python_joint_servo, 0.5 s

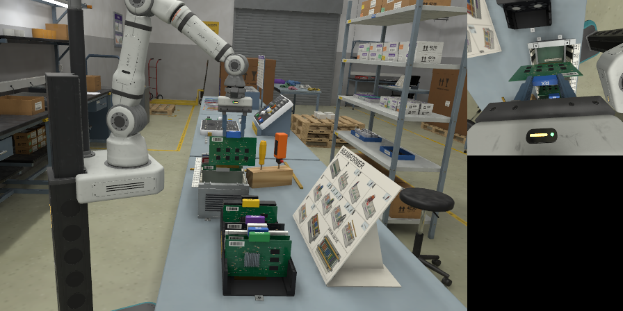R joints 39 4 123 0 53 -104, 360 -241 287, 0 0 -100, -91 42 0, 49. Torso joints 594. Base. Camera -250 -1379 549, 46 85 -26, 88 -46 5
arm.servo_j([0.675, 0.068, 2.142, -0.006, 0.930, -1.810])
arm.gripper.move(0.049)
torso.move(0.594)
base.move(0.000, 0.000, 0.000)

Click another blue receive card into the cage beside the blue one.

arm.servo_j([0.356, 0.005, 2.239, 0.003, 0.898, -1.497])
arm.gripper.move(0.040)
